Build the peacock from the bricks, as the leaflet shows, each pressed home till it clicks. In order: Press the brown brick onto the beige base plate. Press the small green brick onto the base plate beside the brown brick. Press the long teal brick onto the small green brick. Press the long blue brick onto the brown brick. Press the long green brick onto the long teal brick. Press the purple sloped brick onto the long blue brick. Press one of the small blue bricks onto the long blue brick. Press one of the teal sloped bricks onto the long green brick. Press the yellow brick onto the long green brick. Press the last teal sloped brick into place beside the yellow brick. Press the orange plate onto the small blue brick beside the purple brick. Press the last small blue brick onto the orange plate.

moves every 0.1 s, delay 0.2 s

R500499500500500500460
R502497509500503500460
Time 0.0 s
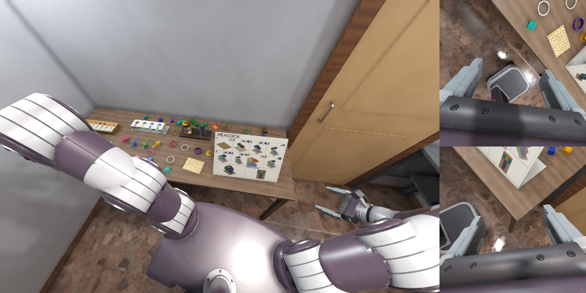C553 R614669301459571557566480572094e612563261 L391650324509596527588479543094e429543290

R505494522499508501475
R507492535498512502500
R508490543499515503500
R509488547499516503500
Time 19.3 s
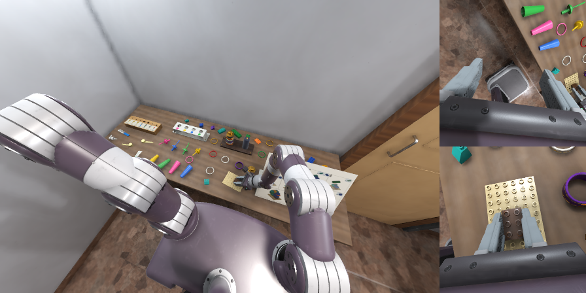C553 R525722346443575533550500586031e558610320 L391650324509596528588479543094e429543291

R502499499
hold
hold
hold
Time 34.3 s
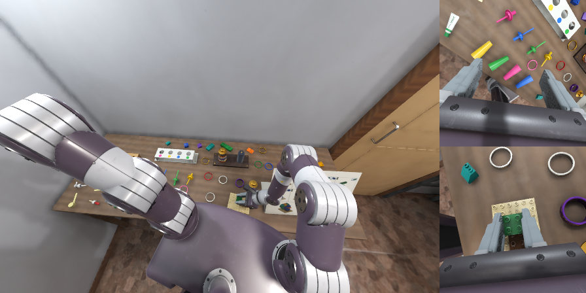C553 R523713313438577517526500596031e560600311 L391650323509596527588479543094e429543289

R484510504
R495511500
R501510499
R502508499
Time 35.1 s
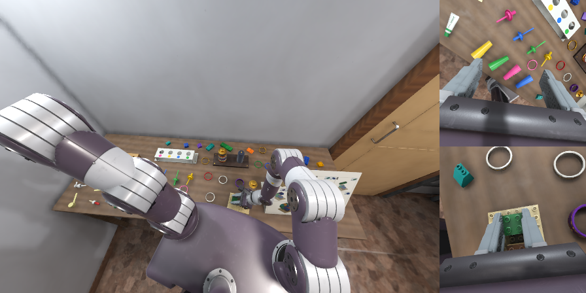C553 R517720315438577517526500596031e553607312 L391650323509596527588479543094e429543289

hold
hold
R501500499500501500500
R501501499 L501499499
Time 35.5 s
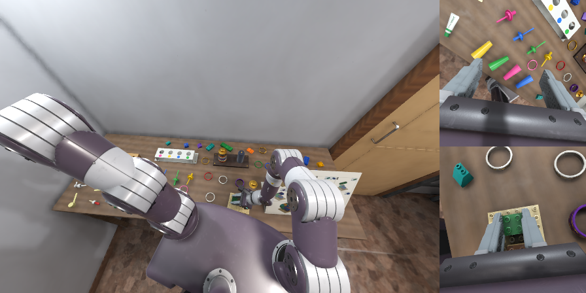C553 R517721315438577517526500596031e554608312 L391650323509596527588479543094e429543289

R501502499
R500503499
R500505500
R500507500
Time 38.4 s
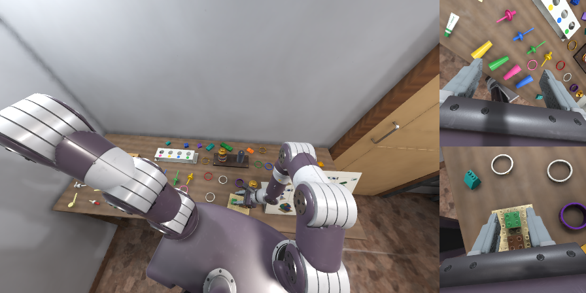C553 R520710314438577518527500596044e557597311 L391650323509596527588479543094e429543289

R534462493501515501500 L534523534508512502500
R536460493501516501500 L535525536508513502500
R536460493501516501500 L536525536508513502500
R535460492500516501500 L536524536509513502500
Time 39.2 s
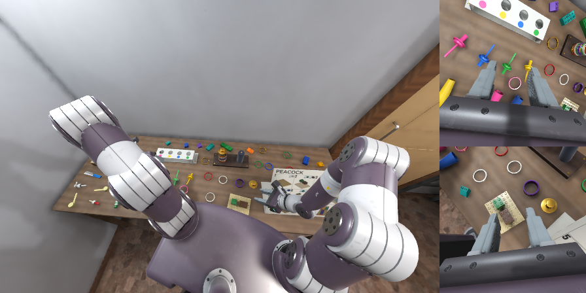C553 R547679308451575544565498576044e580567289 L418670351517590541597478507052e430556306

R536460492501516501500 L536524535508513502500
R537459492500516501500 L536524536509513502500
R537459492500516501500 L536524536509513501500
R536460492501516500500 L536524535509513501500
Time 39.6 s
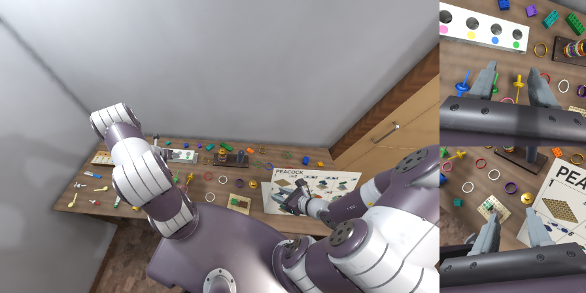C553 R563662305462574556581498558044e582550270 L433681367524585546597481486052e434568317

R537460492501516500500 L536524535509513502500
R537459492501516501500 L536524536509513502500
R538460492501516501500 L537524535509513501500
R540461494501516501500 L537524535509513501500
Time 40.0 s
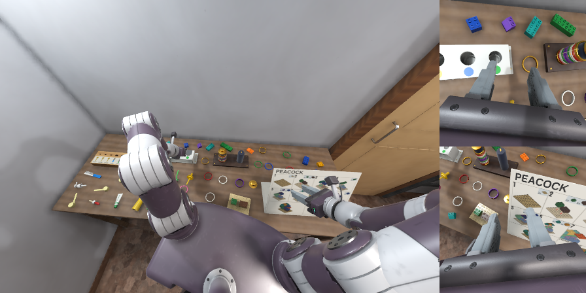C553 R579644302476573564593498537044e572537253 L449692382532580551593485465052e441582327

R543465498501516501500 L536524535509513502500
R547472506501516501500 L536524535508513502500
R549480514501516501500 L535523534508512502500
R549491523501516500500 L529518526507509501500
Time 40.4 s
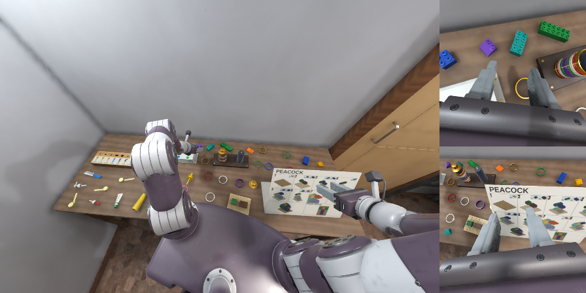C553 R596628299491572569599499514044e560533246 L464704397540575553584493446052e448598336

R546500527501516500500 L520512518505506500500
R534504523501513500500 L510505509503503500500
R522504515501509500500
R511501507501505499500
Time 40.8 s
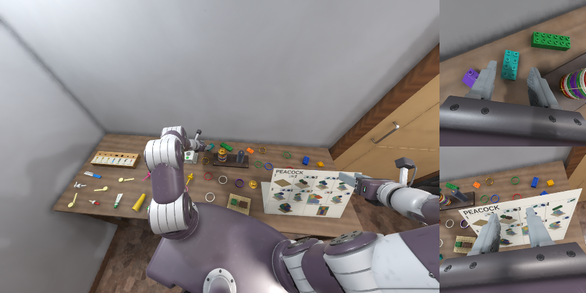C553 R616624308506571570600500491044e567534249 L476712409547571552575499434052e453612342

R503500501
hold
Re498503499
hold
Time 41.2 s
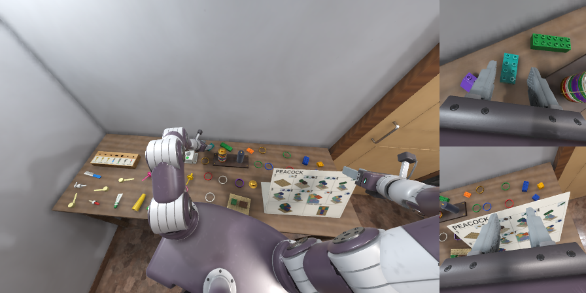C553 R622625313512571570598500483044e571535252 L477713409547571553575500434052e454613342

hold
hold
hold
hold
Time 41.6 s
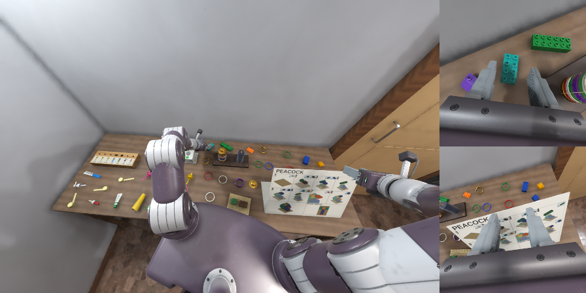C553 R622624313513571570598500482044e570535251 L477712410547570553575500434052e454612342

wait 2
L504505505
L509512510
L511516513
L509516512500500501500
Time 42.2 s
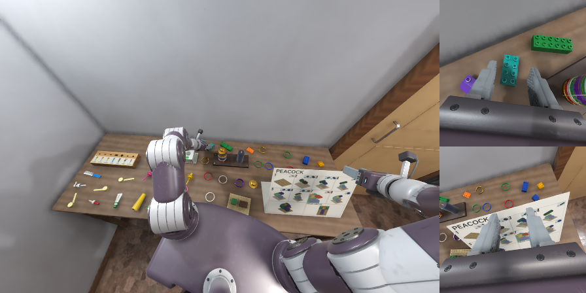C553 R622624313513571570598500482044e570535252 L478714411547570553575500434052e454613343

L506516507
L502515502
L499511500501500500500
R499499498 L499506499
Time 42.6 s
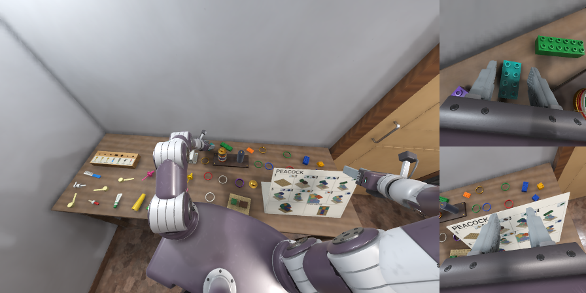C553 R622625313513571570598500482044e570535251 L481721415547571552575500433052e457622345

hold
L500500499
hold
L500499499500500500460
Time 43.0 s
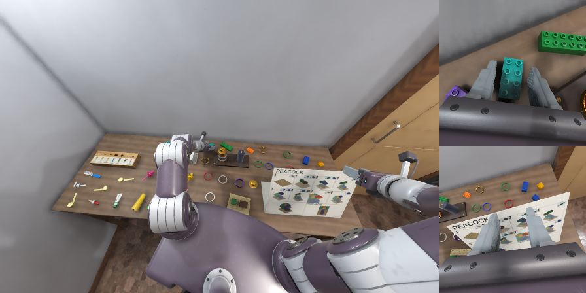C553 R622624313513571570598500482044e570535251 L481724415547571553575500433052e457626345

L500499499500500500460
L499499499500500500460
L499499499500500500490
L500499499500500500490
L500499499500500500490
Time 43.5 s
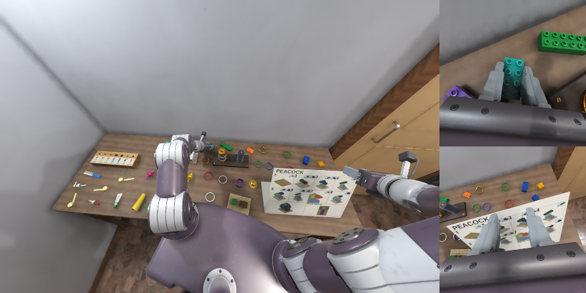C553 R622625313513571570598500482044e570535251 L481724415547571553575500433030e457626345

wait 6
L500483497
L498467493500499500500
L494460481500496500500
L490462467500493500500
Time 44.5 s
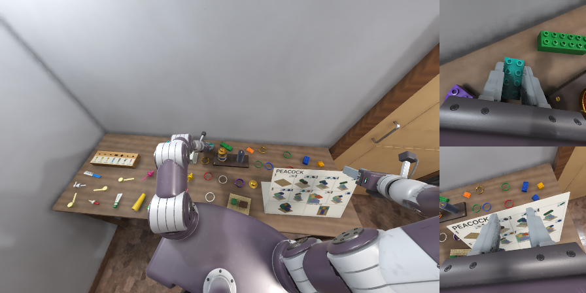C553 R622625313513571570598500482044e570535251 L481721415547571553575500434030e457623344

L487467458500491500500
L487474455500491499500
L489481463500493499500
L492488474499495500500
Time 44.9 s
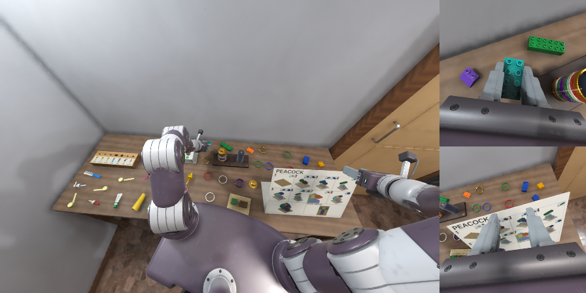C553 R622625313513571570598500482044e570535251 L477706403541571558581501441030e456604336

L496494487
L499498495500499500500
hold
hold
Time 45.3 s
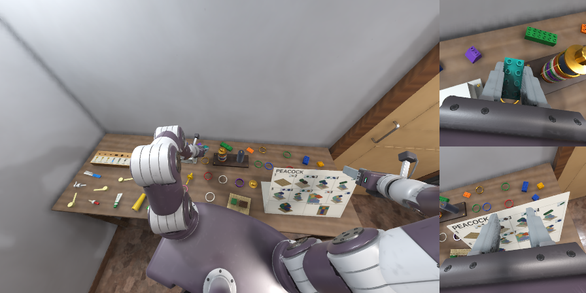C553 R622625313513571570598500482044e570535252 L473700392536571561585501448030e456596328

hold
B498496502
B494488505
B490479508
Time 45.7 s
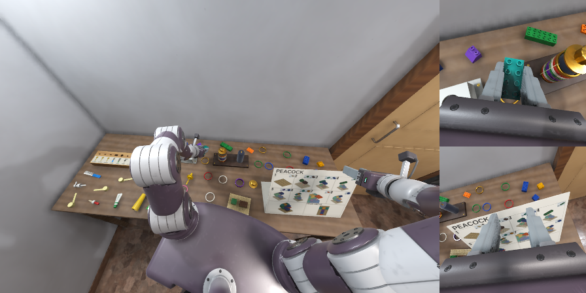C553 R622625313513571570598500482044e570535252 L474700392536571561586500448030e456596327

B486471511
B482463514
B478457517
B475451520
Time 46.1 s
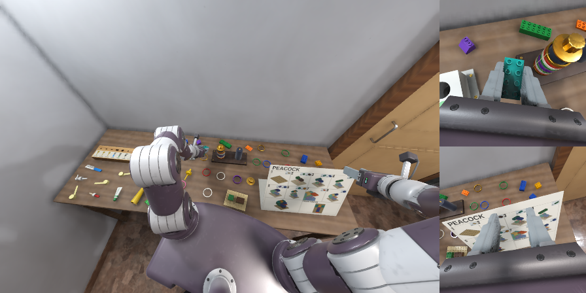C553 R622624312513571570598500482044e569535252 L474700391536571561586500448030e456596328

B473446522
B472442523
B471439524
B470438525
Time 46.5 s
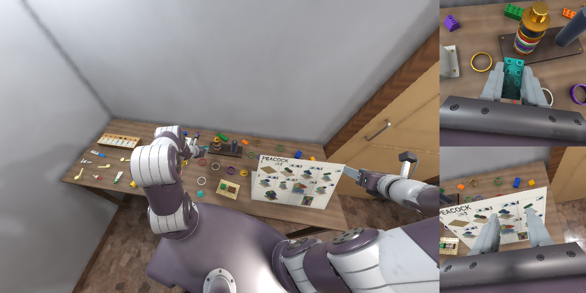C553 R622624313513571570598500482044e568535253 L474700391536571561586500448030e455596330

B470438525
B470439524
B471442523
B473445522
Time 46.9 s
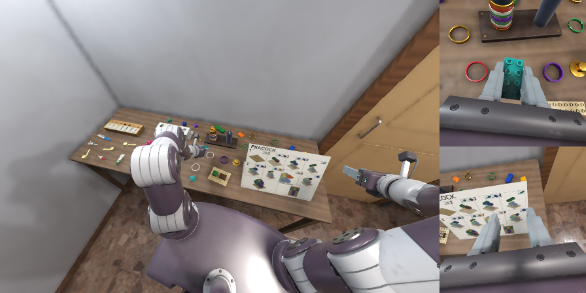C553 R622625313513571570598500482044e567535254 L473700392536571561586501448030e454596331

B476450520
B478456518
B481462515
B485470512
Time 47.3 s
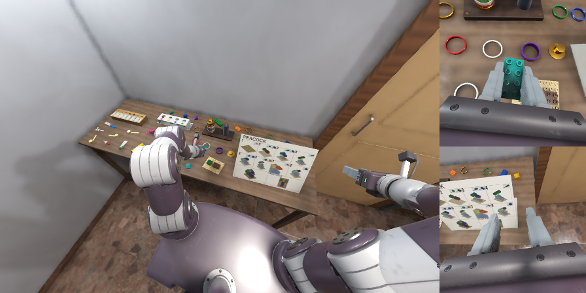C553 R622625313513570570598500482044e568535254 L473700392536571561586501448030e454596331

B489478509
B493486506
hold
hold
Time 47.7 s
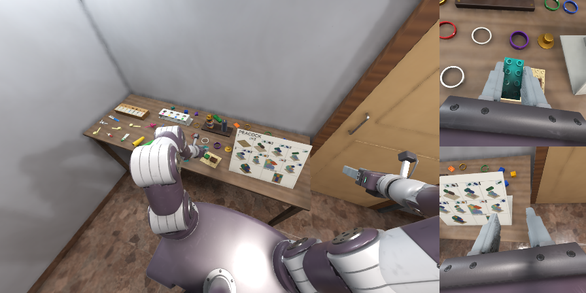C553 R622625313513570570598500482044e569535253 L473700392536571561586501448030e455596328

hold
hold
hold
hold
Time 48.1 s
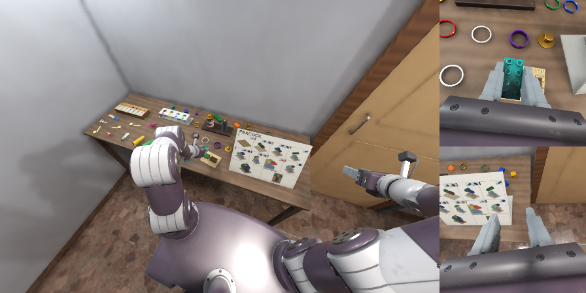C553 R622624313513571570598500482044e570535251 L474700391536571561586500448030e456596327

L500507497
L500516497
L500518497
L500513497
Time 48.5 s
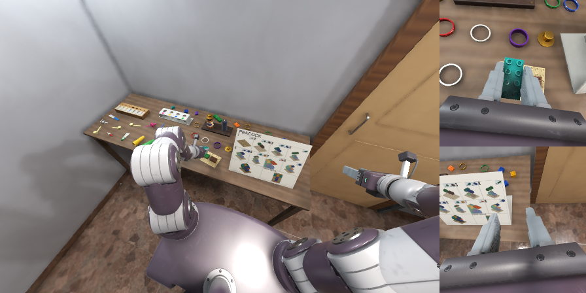C553 R622625313513571570598500482044e570535252 L473702391536571561586500448030e455597328

L499506498
L499501499
L500499499
hold
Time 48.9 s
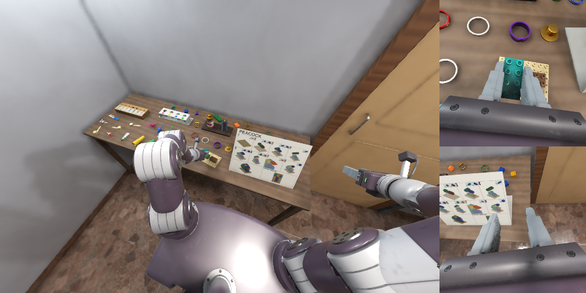C553 R622625313513571570598500482044e570535251 L474707390536571561586500448030e456602328

L501501500
L505509506
L508517511
L506517508500499500500
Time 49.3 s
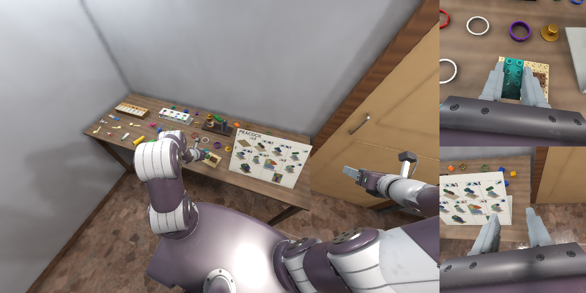C553 R622625313513571570598500482044e570535252 L474708391536571561586500448030e456603329

L502512503
L500506500
L499502499
L499501498
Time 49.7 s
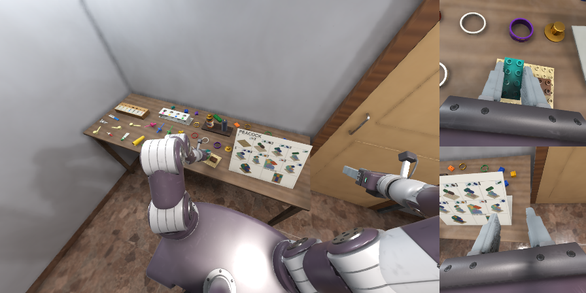C553 R622625313513571570598500482044e570535251 L476715394536571561586500449030e457610331

L500500499
hold
hold
L499500499
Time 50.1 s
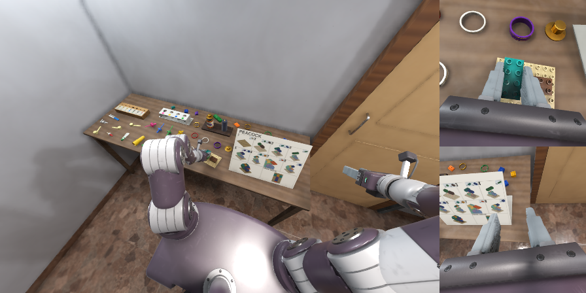C553 R622625313513571570598500482044e570535252 L476715394536571561586500449030e457611331

L499500498500501500500
L499500499
hold
L500501499
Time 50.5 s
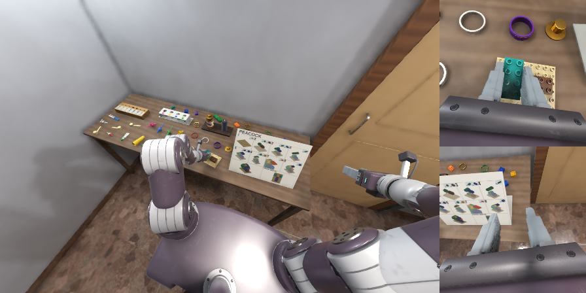C553 R622625313513571570598500482044e570535251 L476716394536571561586500448030e457611331

L500502499
L500504499
L500507500
L501510500
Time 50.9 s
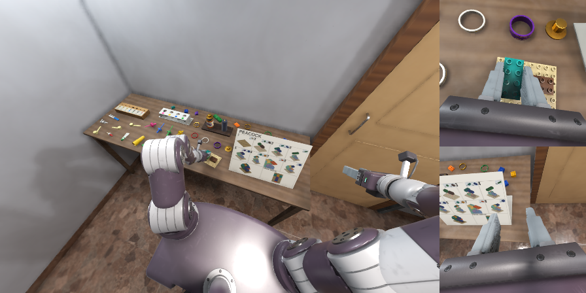C553 R622625313513571570598500482044e570535252 L476717394536571561586500448030e457612332

L501510501
L501511501
L501512501
hold
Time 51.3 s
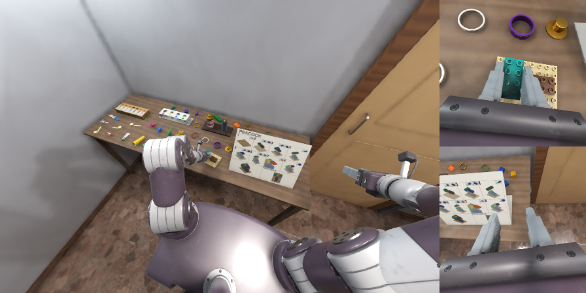C553 R622624313513570570598500482044e570535253 L476718396537570561586500448030e457613334

hold
L500508500
L500504499
L500502499
L500501498499500500513
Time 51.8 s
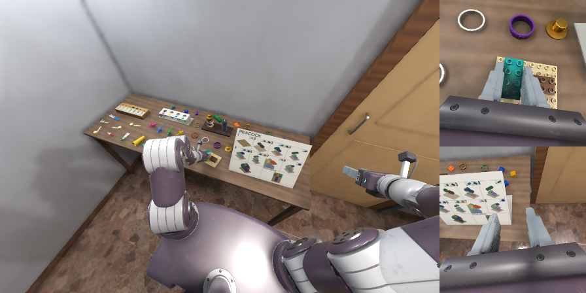C553 R622625313513570570598500482044e570535253 L476717395537570561586500448030e457613333

L500500498
hold
hold
L499497499
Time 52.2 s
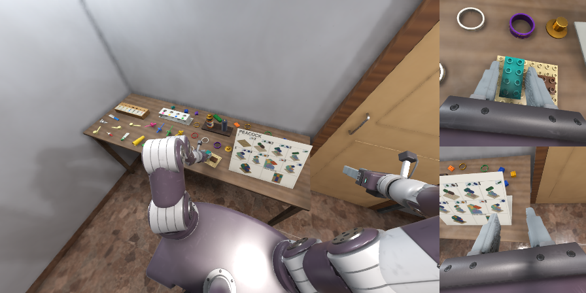C553 R622624313513571570598500482044e570535251 L476718394537570561586500448043e457613332

L499487499
L500477499
L500473499
L500473499500499500500
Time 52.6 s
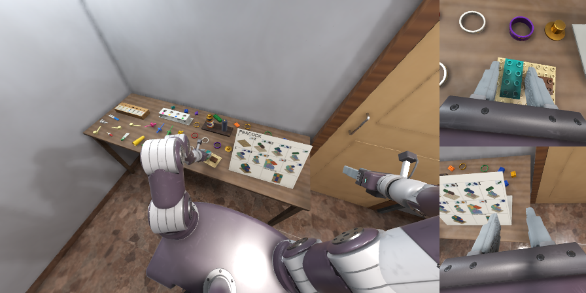C553 R622624313513571570598500482044e570535251 L476714394537571561586500448043e457611331

L501471496497497501500
L503467493495494502509
L504460490493491502500
L505454488492490503500
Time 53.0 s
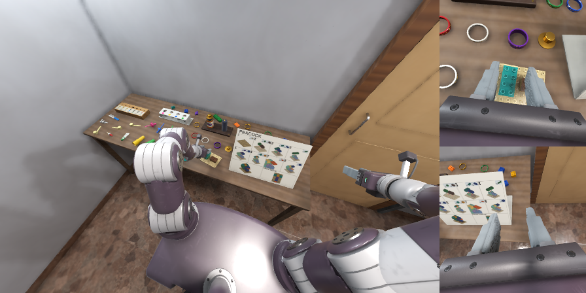C553 R622624313513571570598500482044e570535251 L476702393534573560587500451043e458599329

L505451488492490503500
L504453488492489503500
L503463490493491502500
L503474493495494502500
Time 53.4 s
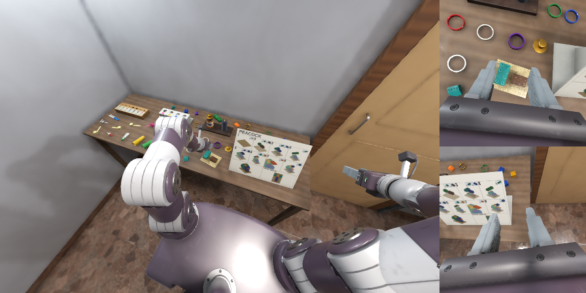C553 R622625313513571570598500482044e570535252 L478682388521580556594499465052e463579321

L501487496
L500496499
hold
hold
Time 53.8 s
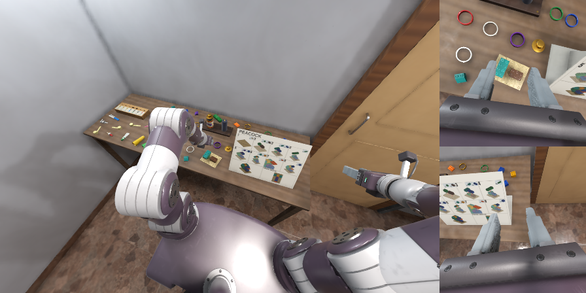C553 R622625313513571570598500482044e570535252 L479673386515584553596500472052e466568316

hold
B505503494
B515508484
B526513472
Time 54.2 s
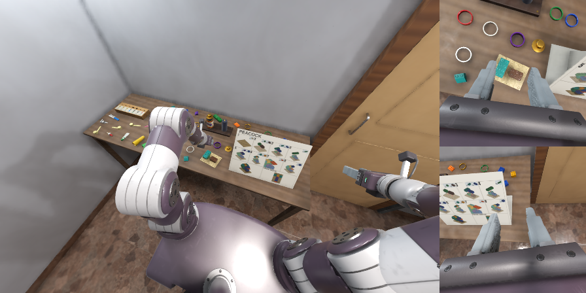C553 R622624313513571570598500482044e570535252 L479673386515584553596500472052e466567316

B535518461
B543522452
L499501502499500500500 B550525445
L500500500 B555527440
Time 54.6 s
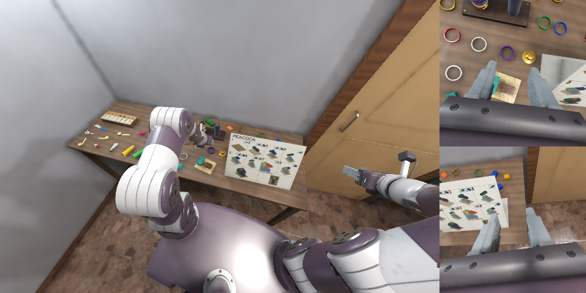C553 R622624313513570570598500482044e570535252 L479673387515583553596500472052e465568314

B558528437
B559528436
B558528436
B554526440
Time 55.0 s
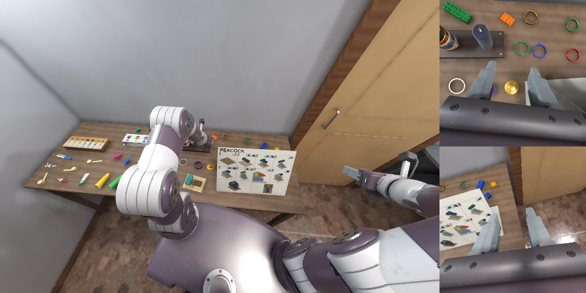C553 R622624313513570570598500482044e570535252 L479673386515584552596500472052e467567317

B549524445
B542521454
B534517463
B524512473
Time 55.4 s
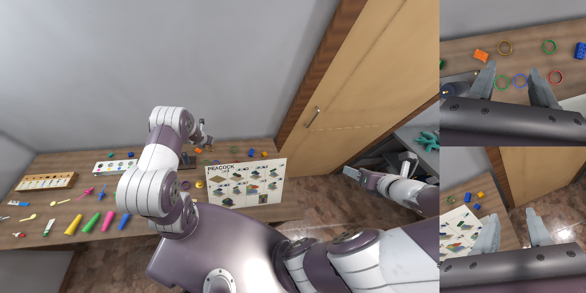C553 R622625312513571570598500482044e571535249 L479674385515584552596500472052e466567312

B514507484
hold
hold
hold
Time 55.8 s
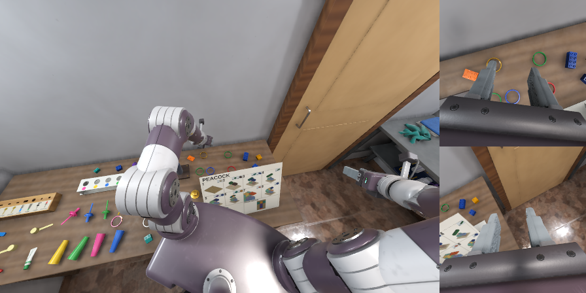C554 R622625312513571570598500482044e570535250 L479673385515584552596500472052e466567314

hold
hold
hold
hold
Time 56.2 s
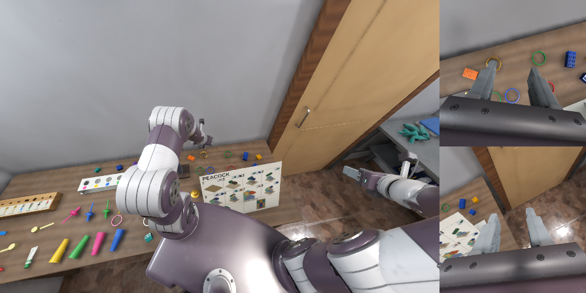C553 R622624313513570570598500482044e570535252 L479673386515584552596500472052e466567317

hold
hold
L514499494
L531499490
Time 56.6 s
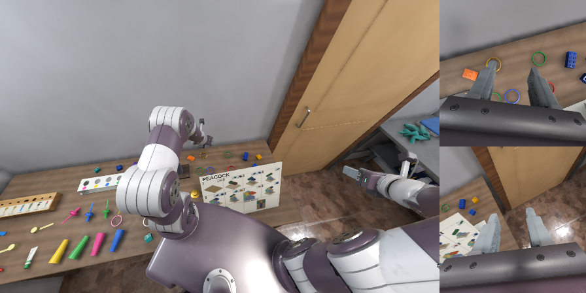C553 R622625313513571570598500482044e570535252 L479673386515584552596500472052e466567316

L542499487
L548499485
L551499484e516515480
Re498501499 L551500484e518510488
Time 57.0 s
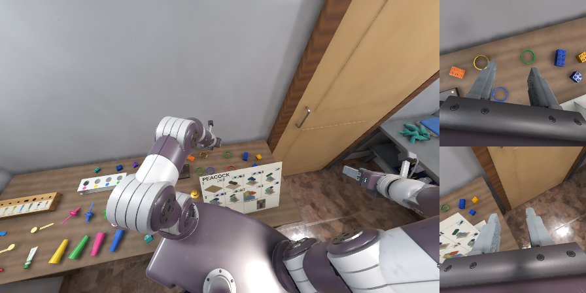C553 R622625313513571570598500482044e570535252 L493673382514584552596501473052e471570310

Re500499500 L550504486e520509496
L550507490e523508504
Re501499500 L547516495499500499500e527514511
L544524501e530519517
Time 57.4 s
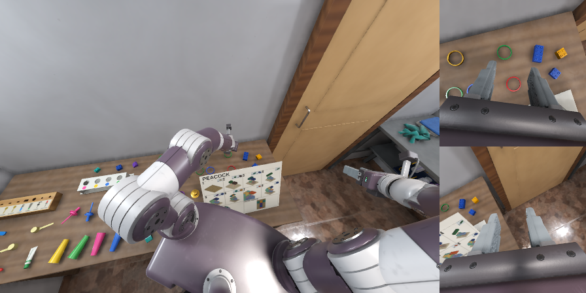C553 R622624313513571570598500482044e570535252 L515674376514584553596501473052e479576303

Re500499500 L537532509e530527521
Re500499500 L530538515e526535522
Re501499500 L523541519e521541522
Re501499500 L518542521e517544521
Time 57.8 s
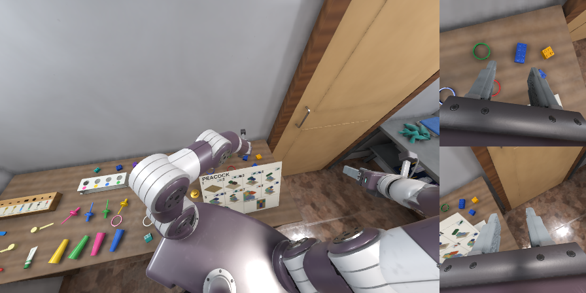C553 R622624313513571570598500482044e569535252 L532686378514584552596501473052e491585310

Re501499500 L515544522e515546521
Re502500500 L514542522e514545519
L511533517e510536515
L506523512
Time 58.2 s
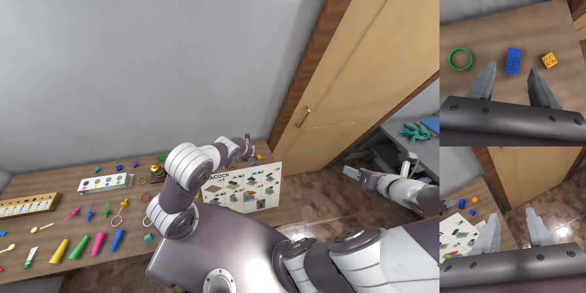C553 R622624313513571570598500482044e570534252 L540702385514584552596501473052e501603319

L502511506
hold
hold
hold
